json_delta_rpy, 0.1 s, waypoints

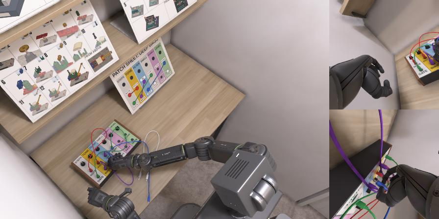R 617 67 898, 94 -7 -32, 6 100 -3, 2, tips 17 28 90, 19 47 92, 6 38 53, -9 36 46, -18 35 42. L 495 244 1006, 33 9 -94, -91 -25 -34, 12, tips 14 -22 90, 14 -57 92, 5 -37 62, -8 -34 55, -18 -33 50. Base. Camera 154 285 2187, 30 -41 -86, -75 -66 6

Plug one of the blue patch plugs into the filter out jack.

{"right": {"position": {"x": -0.1, "y": 0.5, "z": 0.0}, "rotation": {"roll": 0.7, "pitch": 0.0, "yaw": 0.0}, "grip": 0.00, "thumb": {"thumb_x": 1.2, "thumb_y": 9.0, "thumb_z": -3.8}, "index": {"index_x": -1.3, "index_y": -8.0, "index_z": -5.2}, "middle": {"middle_x": 0.0, "middle_y": 0.0, "middle_z": 0.1}, "ring": {"ring_x": 0.0, "ring_y": -0.1, "ring_z": -0.2}, "little": {"little_x": -0.5, "little_y": 0.0, "little_z": -0.7}}, "left": {"position": {"x": 0.5, "y": -0.8, "z": 0.4}, "rotation": {"roll": 0.0, "pitch": -0.3, "yaw": -0.6}, "grip": 0.16, "thumb": {"thumb_x": -1.7, "thumb_y": -0.3, "thumb_z": -0.3}, "index": {"index_x": 0.1, "index_y": -0.2, "index_z": 0.1}, "middle": {"middle_x": 0.1, "middle_y": 0.0, "middle_z": -0.2}, "ring": {"ring_x": 0.0, "ring_y": 0.1, "ring_z": -0.1}, "little": {"little_x": 0.2, "little_y": 0.0, "little_z": -0.4}}, "base": {"forward": -0.2, "left": 0.2, "turn_left": 0.0}}
